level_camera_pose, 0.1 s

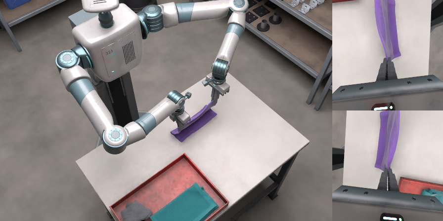R -13 1552 978, 7 100 7, 64 1 -77, 4. L 170 1552 1132, -7 100 -6, -64 0 77, 3. Base. Camera 1690, -5 82 57, 100 6 0
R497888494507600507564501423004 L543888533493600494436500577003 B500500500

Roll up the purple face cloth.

R490874502512599505564496423000 L536874541492599488436504576000
